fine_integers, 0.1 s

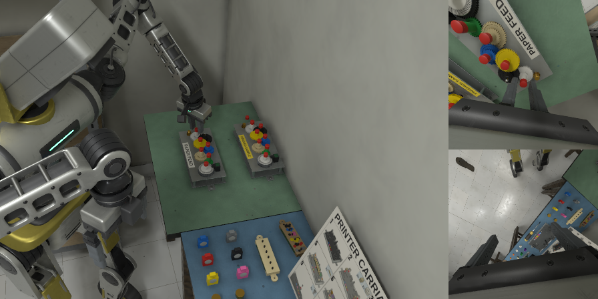R 379 -140 437, 0 0 -100, 0 100 0, 110. L 151 522 82, 2 16 -99, -99 13 0, 24. Base. Camera 733 -484 1129, -30 64 -70, 88 47 5
37887,-13957,43696,-2,31413,0,11000,15134,52201,8175,-19868,22745,1632,2382,0,0,0

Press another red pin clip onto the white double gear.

37895,-13955,43649,1,31417,0,11000,15063,52133,8121,-19849,22739,1632,2382,-19,-1,0
